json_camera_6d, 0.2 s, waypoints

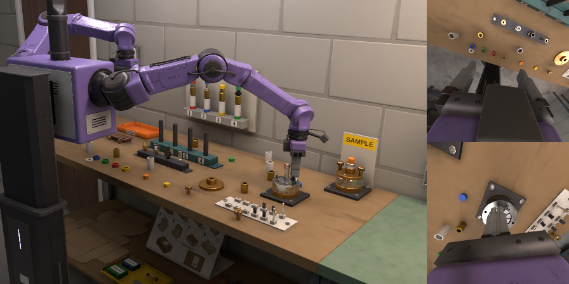R 280 105 1545, -2 95 30, -9 29 -95, 2. L -340 -207 1776, -2 95 30, 85 17 -50, 94. Base. Camera 646, 2 -95 -30
{"right": {"position": [0.280, 0.105, 1.545], "rotation": [0.996, 0.046, -0.076, -0.087, 0.294, -0.952], "gripper": 0.002}, "left": {"position": [-0.340, -0.207, 1.776], "rotation": [0.528, -0.242, 0.814, 0.849, 0.175, -0.499], "gripper": 0.094}, "base": [0.000, 0.000, 0.000]}

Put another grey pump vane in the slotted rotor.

{"right": {"position": [0.280, 0.117, 1.548], "rotation": [0.996, 0.046, -0.077, -0.087, 0.293, -0.952], "gripper": 0.000}, "left": {"position": [-0.340, -0.207, 1.776], "rotation": [0.528, -0.242, 0.814, 0.849, 0.175, -0.498], "gripper": 0.094}, "base": [0.000, 0.000, -0.001]}
